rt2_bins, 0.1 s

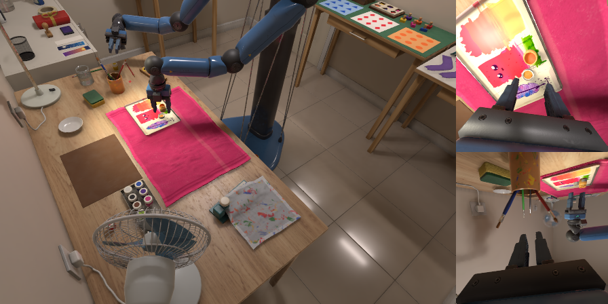R 575 -448 936, 62 77 -15, -79 60 -15, 18. L 576 -71 814, 0 0 -100, -70 71 0, 52. Base. Camera 1043 797 1656, -47 -44 -76, -73 69 5

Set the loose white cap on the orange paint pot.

0 127 128 129 128 127 129 198 128 125 127 129 128 130 113 128 128 128
